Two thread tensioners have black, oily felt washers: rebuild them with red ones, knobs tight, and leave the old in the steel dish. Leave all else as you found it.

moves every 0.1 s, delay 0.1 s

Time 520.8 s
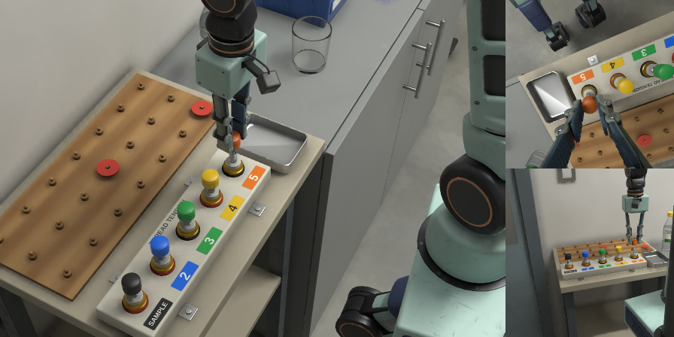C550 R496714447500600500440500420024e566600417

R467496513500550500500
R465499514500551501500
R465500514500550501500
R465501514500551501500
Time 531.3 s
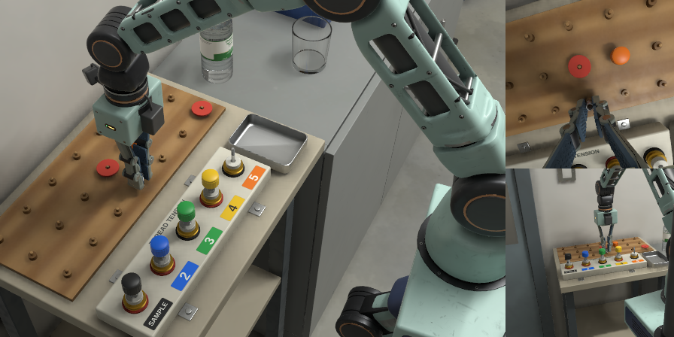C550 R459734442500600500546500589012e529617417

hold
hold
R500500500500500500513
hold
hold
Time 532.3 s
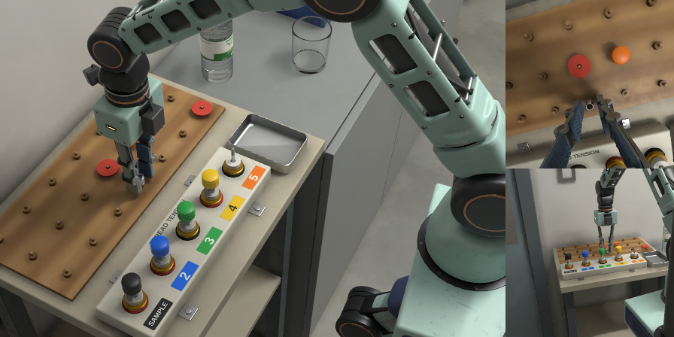C550 R459734442500600500546500589025e529617417

R502468500
R506460501
R516460502
R527467503
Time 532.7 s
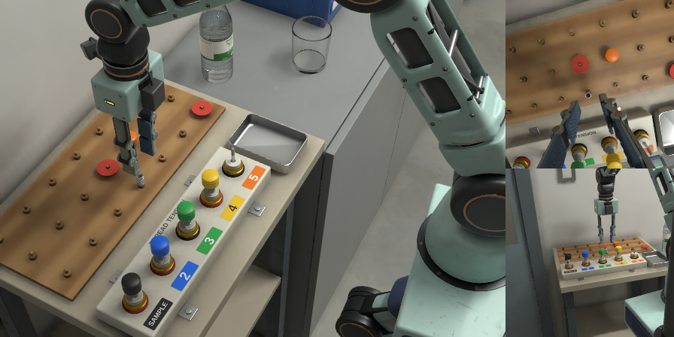C550 R461720442499600500546500589036e535613415

R539481504
R545494506
R548500507
R548501506
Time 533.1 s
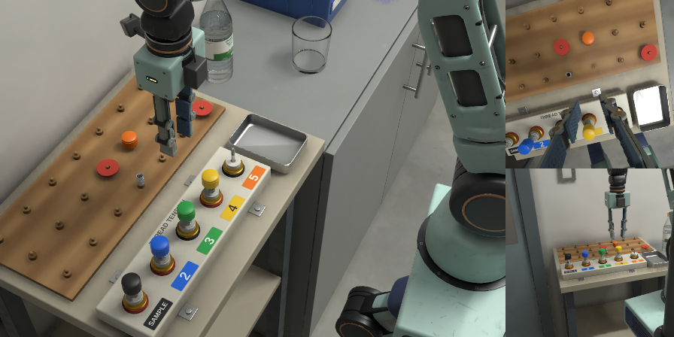C550 R478713445499600500546500589036e549605413

R546507505
R540514505
R525519503
R509520501
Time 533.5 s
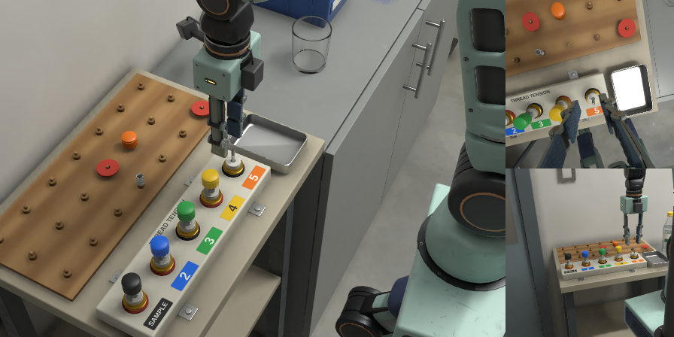C550 R496717447499600500546501589036e562600411

R501515500
R500508500
R499502500
hold
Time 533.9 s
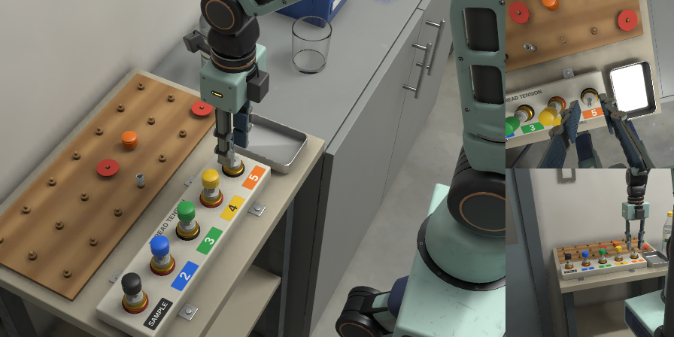C550 R497722447499600500546500589036e560601412

hold
R500500500
R500501500
R500506500
R500510500
R500512500
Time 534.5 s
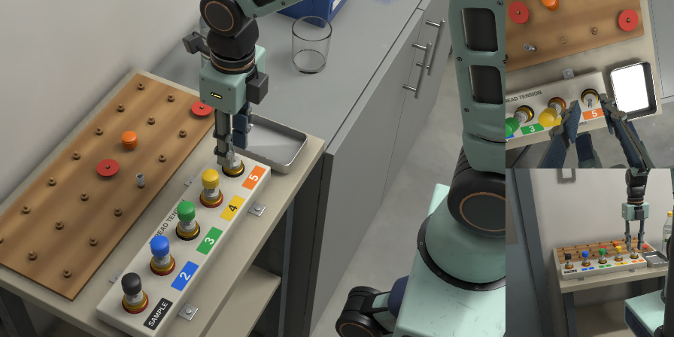C550 R497723447499600500546500589036e560601412

R500512500
hold
R500503500
hold
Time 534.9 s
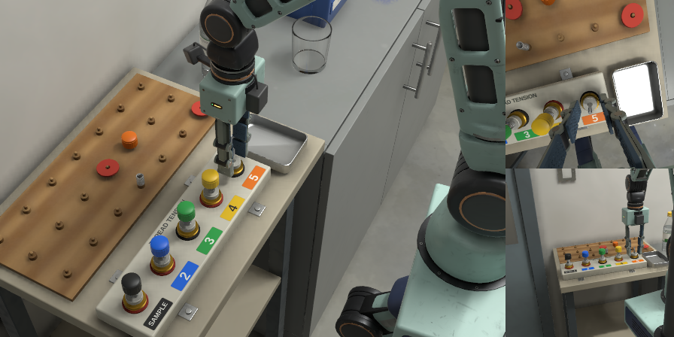C550 R497728447500600500546500589036e557602413

R500500500500500500481
hold
hold
hold
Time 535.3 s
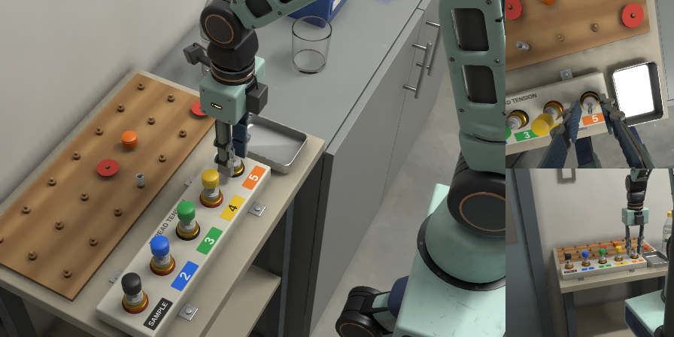C550 R497728447499600500546500589030e557602413

hold
hold
hold
hold
R501492500
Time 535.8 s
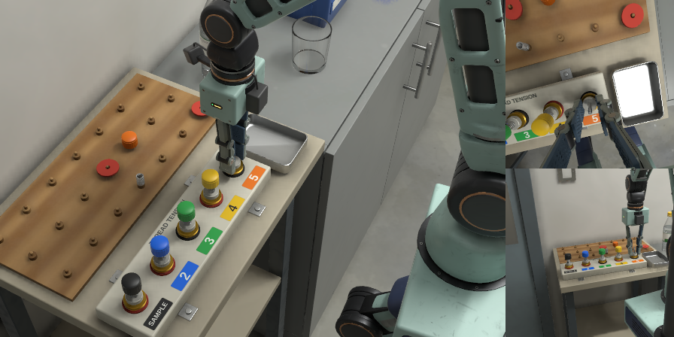C550 R497728447499600500546500589024e557602413

R501483500500500499500
R500474500
R498471501
R490473511
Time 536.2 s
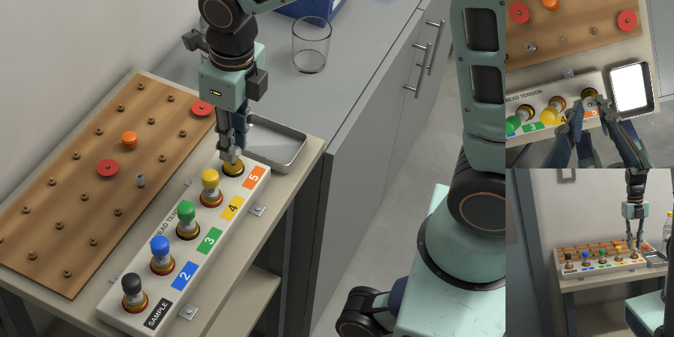C550 R497719447500600500546500589024e560601412

R480480522
R471491531
R467500535
R468510535
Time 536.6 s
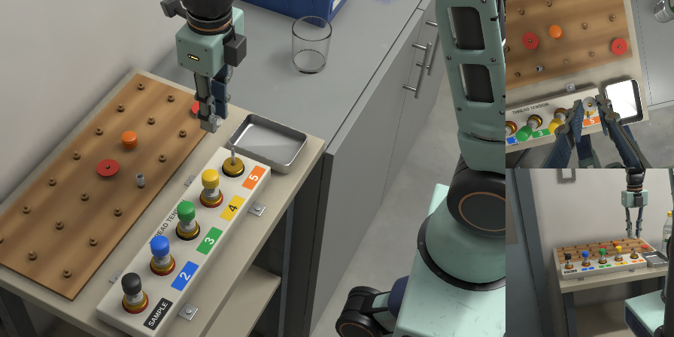C550 R488712457501600500546500589024e556603415

R471518533
R476529526
R482537518
R490534509
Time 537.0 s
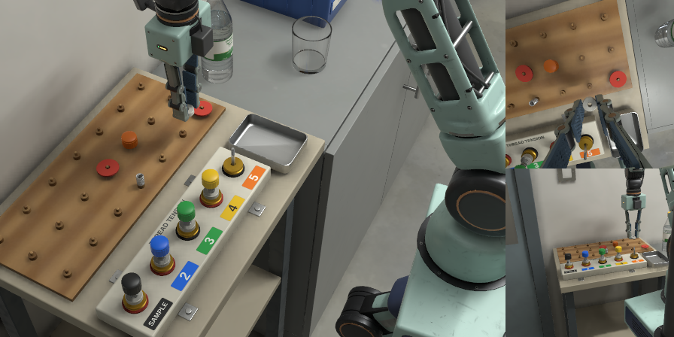C550 R476722470501600499546500589024e541611424

R496526504
R500515501
R500508500
hold
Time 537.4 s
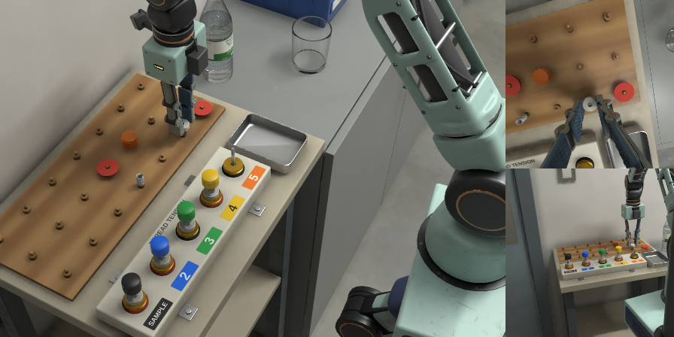C550 R474732471500600500546500589024e535616428

hold
hold
R500500500
R500502499
R500504499
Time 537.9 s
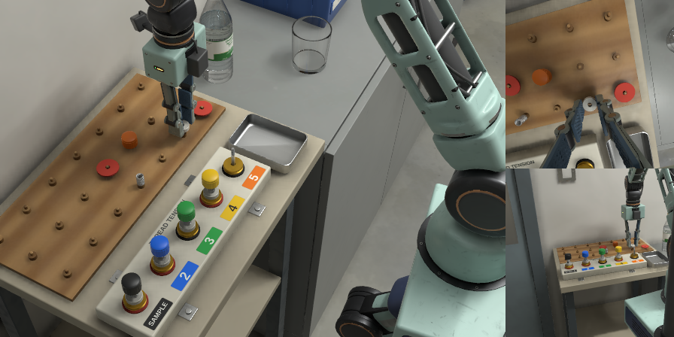C550 R474732471500600500546500589024e535616428

R499505500
R500505500
R500505500
hold
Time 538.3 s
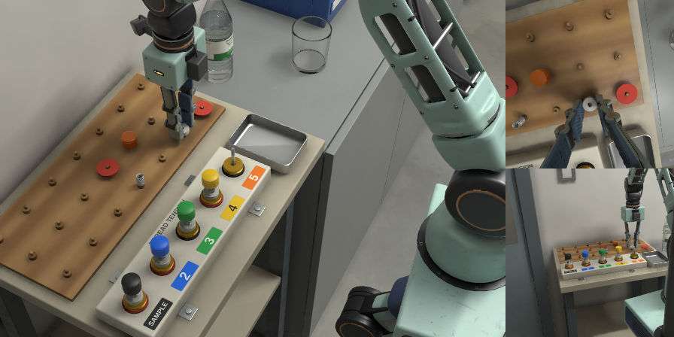C550 R474734471500600500546500589024e534617428

R500502500
hold
hold
R500500500500500500512
hold
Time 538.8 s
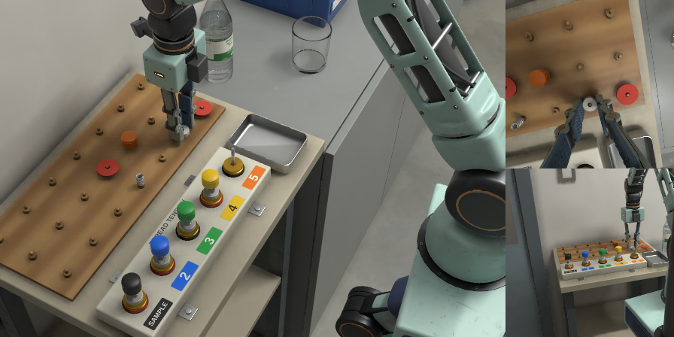C550 R474735471500600500546500589024e534617428

hold
hold
hold
hold
R500490500
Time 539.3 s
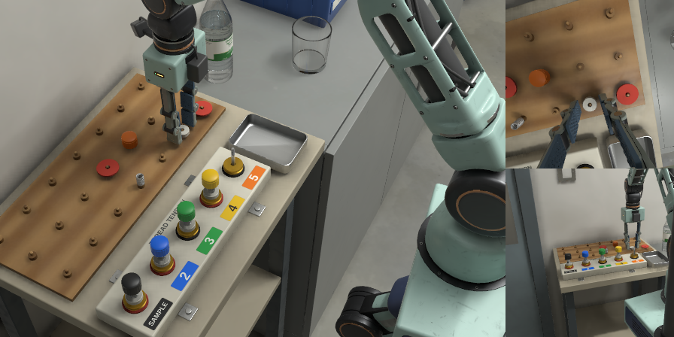C550 R474735471500600500546500589036e534617428

R501479499500500500508
R502464498
R505455494
R515459484
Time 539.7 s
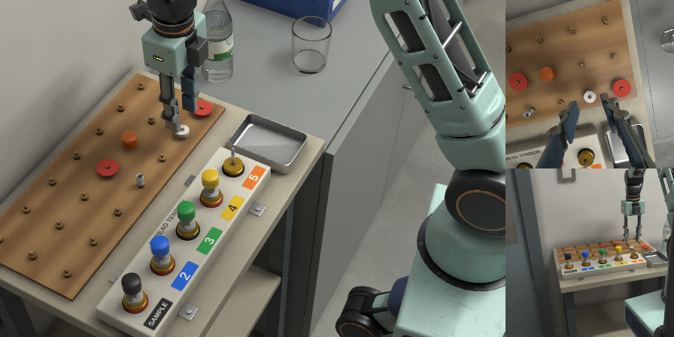C550 R474723471500600500546500589044e538614426

R526470472
R534484464
R536496461
R535509461
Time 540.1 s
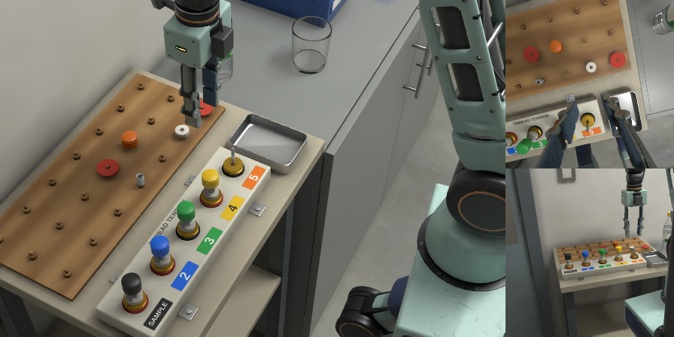C550 R487713458500600501546500589044e552605417

R531518466
R519525480
R507526494
R500519500
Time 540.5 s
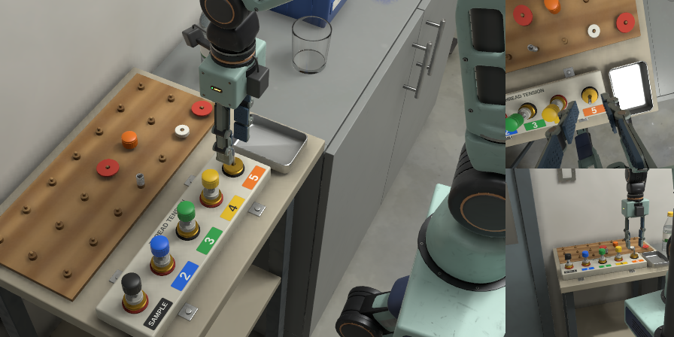C550 R497721447500600501546500589044e562601411

R499509500
hold
hold
hold
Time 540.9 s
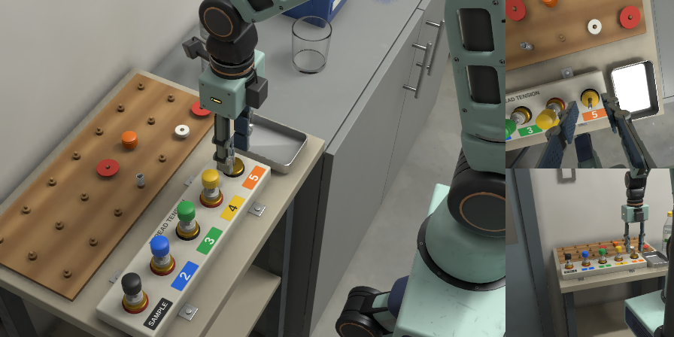C550 R497724447500600500546500589044e559601413

R500505501
R500510501
R500513501
R500512500
R500508500
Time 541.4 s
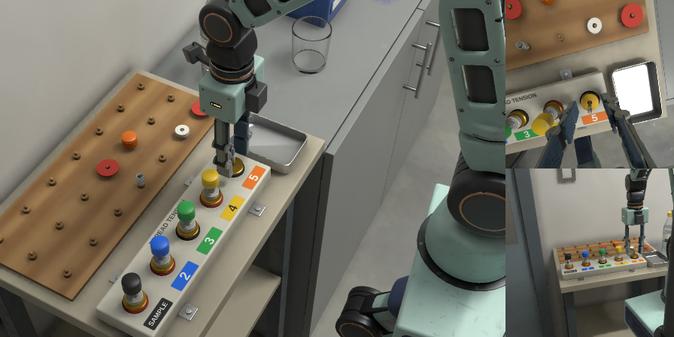C550 R497728447500600500546500589044e556602414

hold
hold
R500499500500500500481
hold
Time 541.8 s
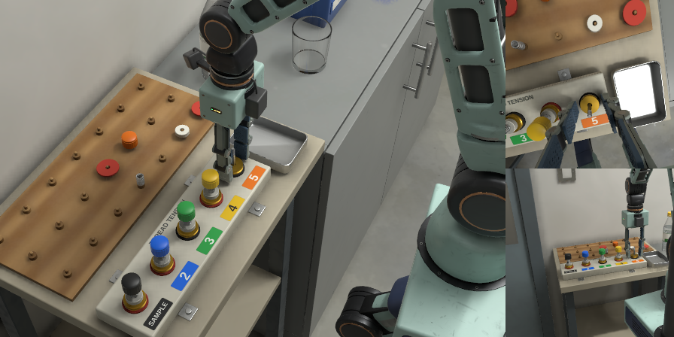C550 R497730447500600500546500589044e555603414

R500500500
hold
hold
hold
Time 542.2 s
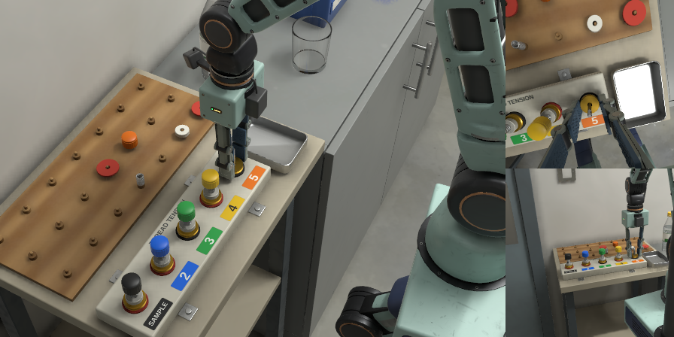C550 R497730447500600500546500589032e555603414

hold
hold
R500490500
R500478500
R501469500
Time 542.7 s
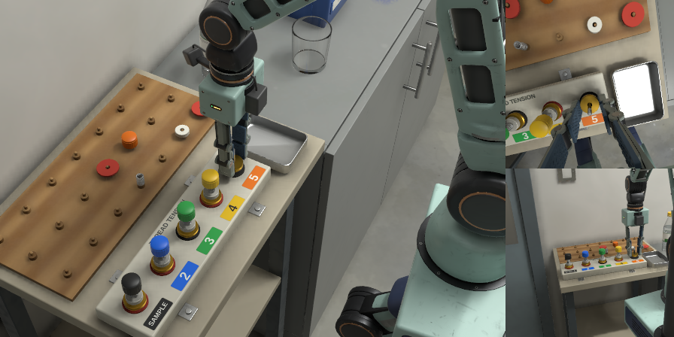C550 R497727447500600500546500589032e556602414

R498466501
R486471505
R472478509
R460490512
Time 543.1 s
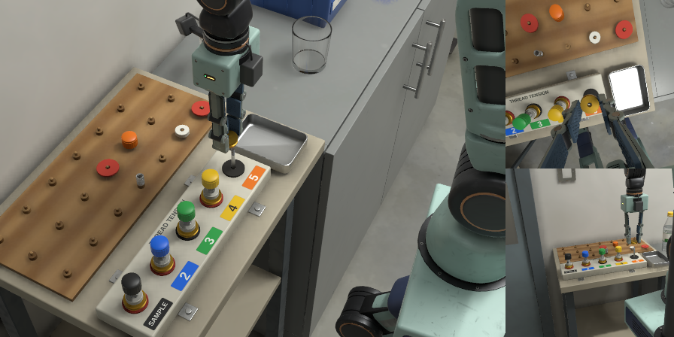C550 R493714449500600500546500589032e562601411

R456500514
R456511513
R460519512
R468529510
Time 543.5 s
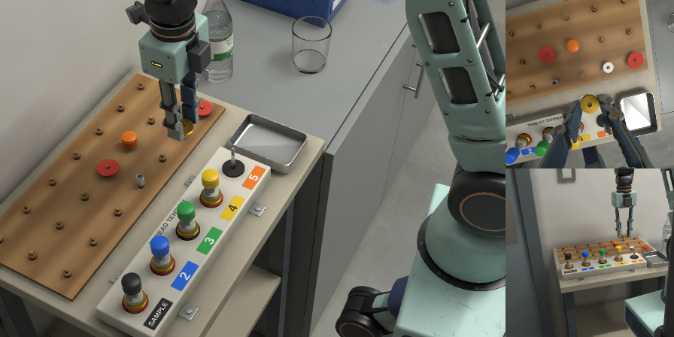C550 R475715454501600499546500589032e547607417

R478536507
R488533504
R496525502
R500515500
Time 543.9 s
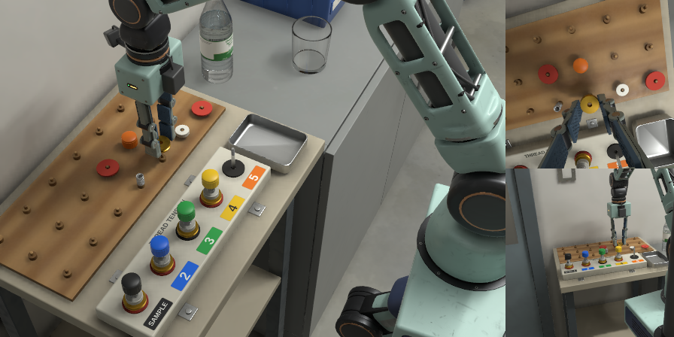C550 R466729457501600500546500589032e534615421

R500507500
R500503500
hold
hold
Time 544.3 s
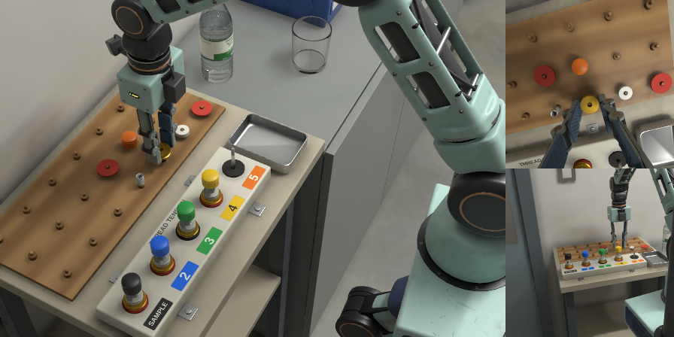C550 R466732457500600500546500589032e533616422

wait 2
R501501500
R501503500
R500505500
R500506500
R500505500
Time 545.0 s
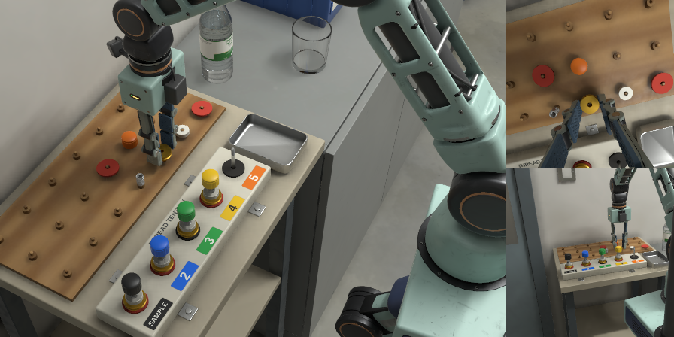C550 R467733457500600500546500589032e532616422

R501503500
hold
R500500500
hold
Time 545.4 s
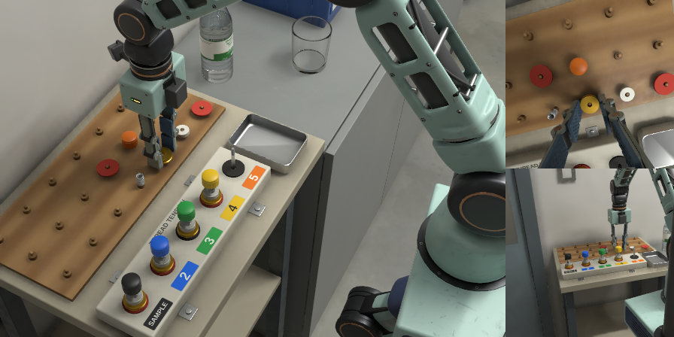C550 R467735457500600500546500589032e532616423

R500500500500500500512
R500500500
hold
hold
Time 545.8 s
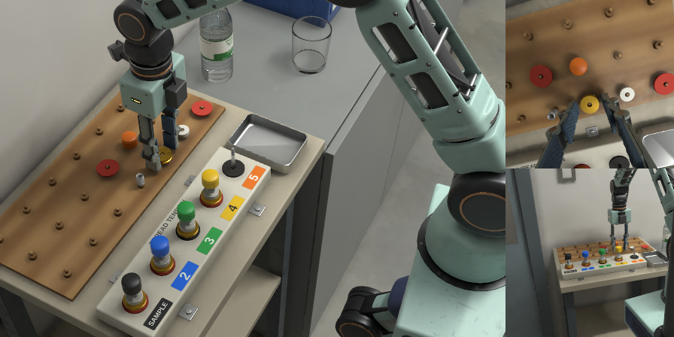C550 R467735457500600500546500589044e532616423

hold
hold
R500490500
R500479500500500500504
R503464499
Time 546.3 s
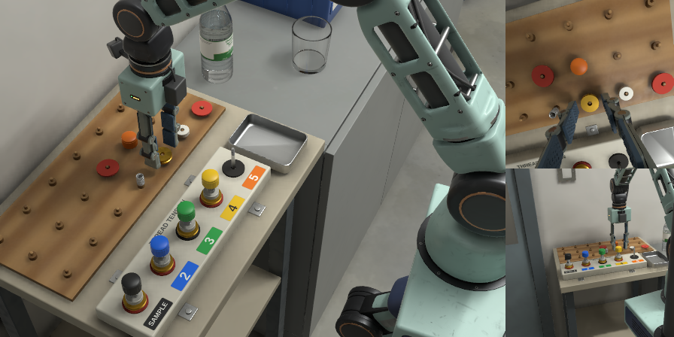C550 R467732457500600500546500589044e533616422

R508456497
R521459493
R535471489
R546484485
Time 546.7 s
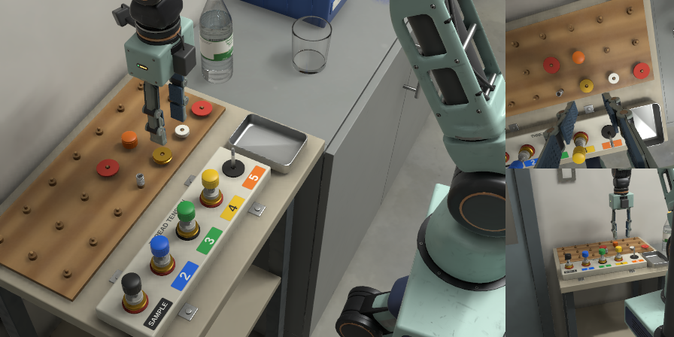C550 R473715455500600500546500589048e542609419

R550496484
R547511485
R539522487
R523528492
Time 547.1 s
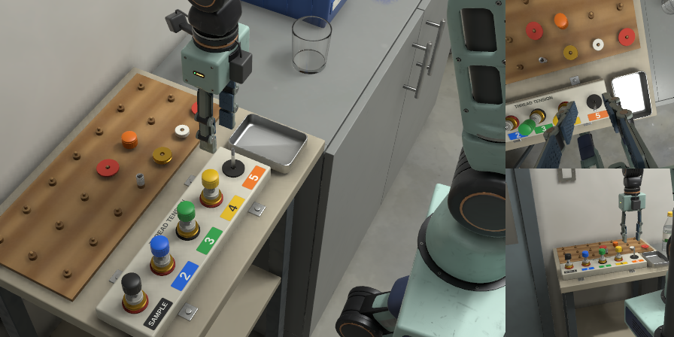C550 R493716448499600500546500589048e559601412

R508526498
R500518500
R499509500
hold
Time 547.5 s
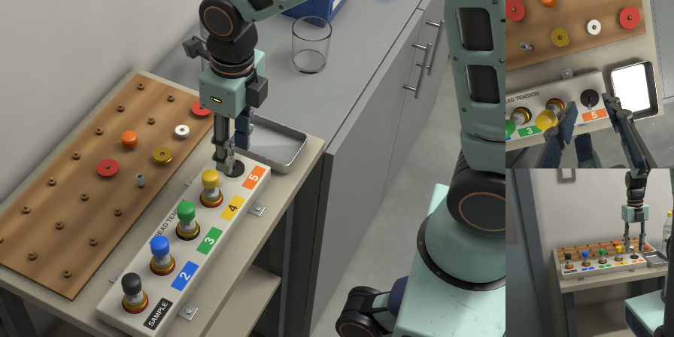C550 R497725447500600500546500589048e559602413

hold
R500500500
hold
R500501500
R500506500
R500511500
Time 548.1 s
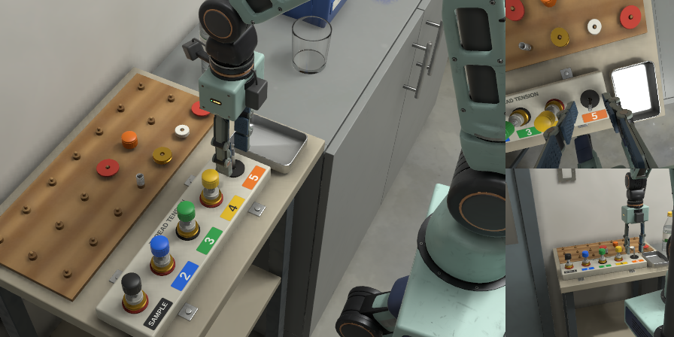C550 R497726447500600500546500589048e558602413

R500513500
R501513500
R501508500
R500503500
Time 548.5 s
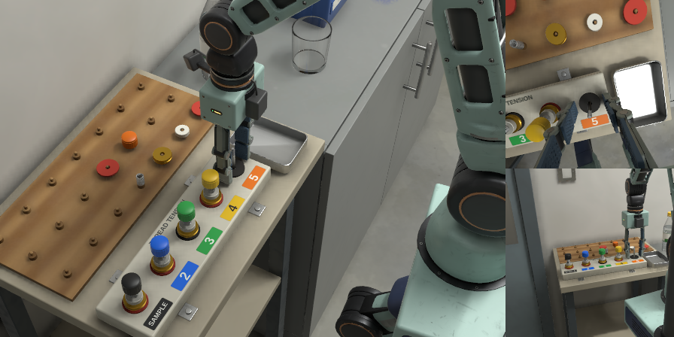C550 R497731447500600500546500589048e555603414

hold
R500501500500500500482
hold
hold
hold
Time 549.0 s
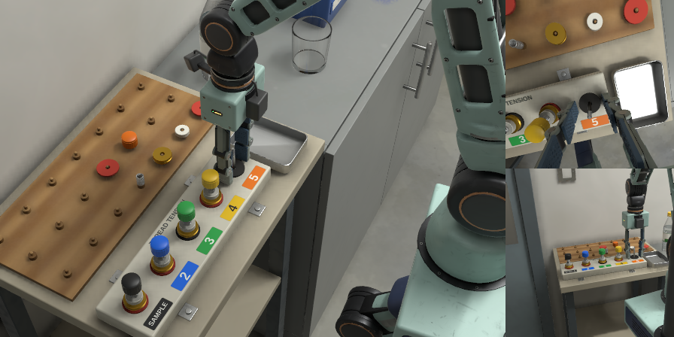C550 R497731447500600500546500589041e555603415

hold
hold
hold
R500501501500500500504
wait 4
R500489500
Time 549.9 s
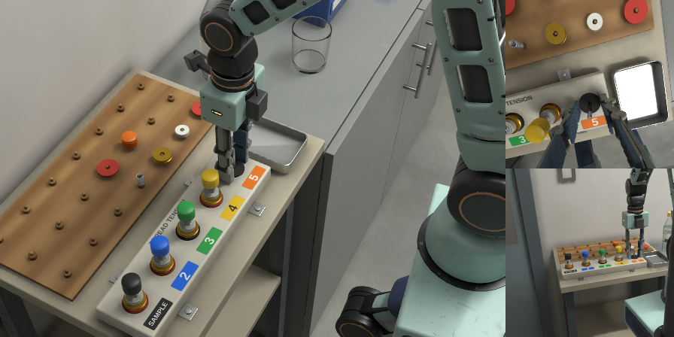C550 R497731447500600500546500589037e555603415

R500477500
R500466500
R501463502
R507469514
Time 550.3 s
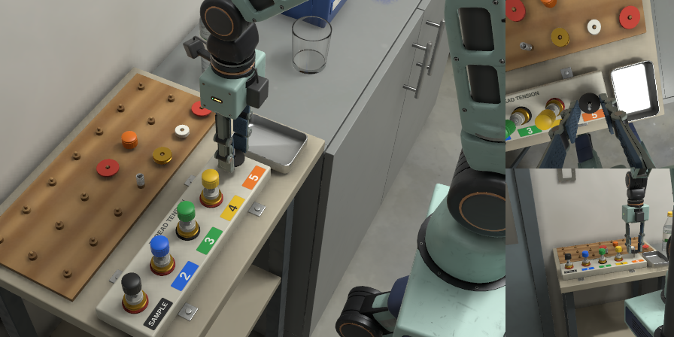C550 R497723447500600500546500589037e560601412

R513480527
R518493537
R519507539
R516523533
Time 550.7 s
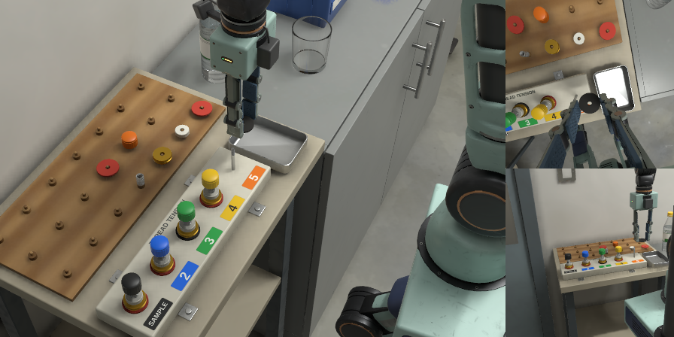C550 R502713457500600499546501589037e564600413

R512534524
R507532513
R502524505
R500514501
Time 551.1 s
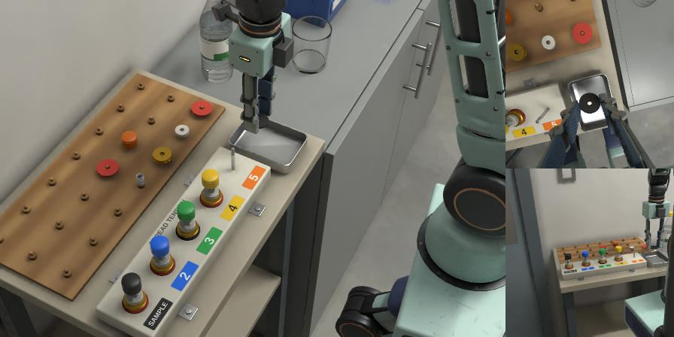C550 R507725468500600499546501589037e558603419

R500508500
hold
hold
hold
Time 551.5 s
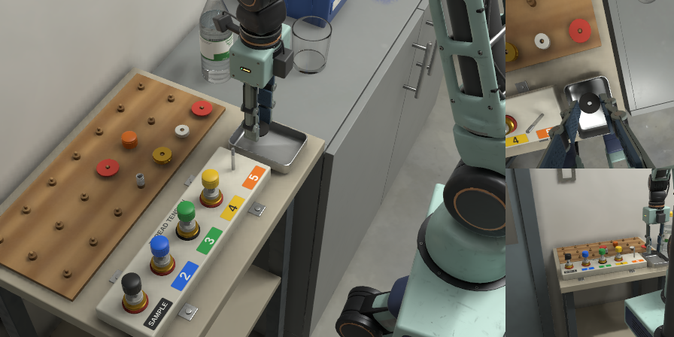C550 R507729468500600500546500589037e556604421

R500503501501501500500
R500507501501502500500
R500512501
R500515500
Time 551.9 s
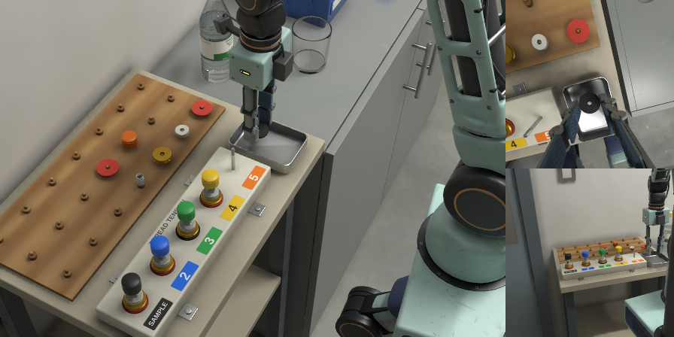C550 R507731469500600500548500588037e555604421

R500516500
R500513500
R501508500
hold
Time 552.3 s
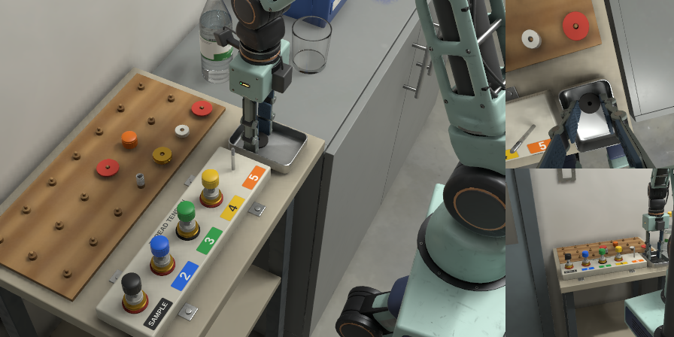C550 R507737469500600500548500588037e552606423

hold
hold
R499499500500500500510
R499499500500500500505
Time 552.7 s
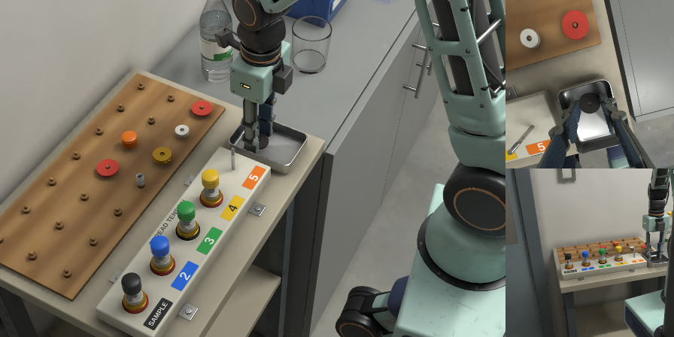C550 R507737469500600500548500588037e552606423

R500500500
hold
hold
hold
R500488500
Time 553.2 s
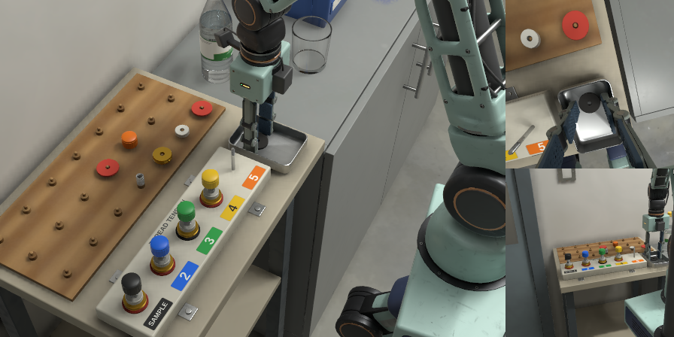C550 R507737469500600500548500588042e552606423

R498475501500500500506
R491466506
R482467512
R470478521
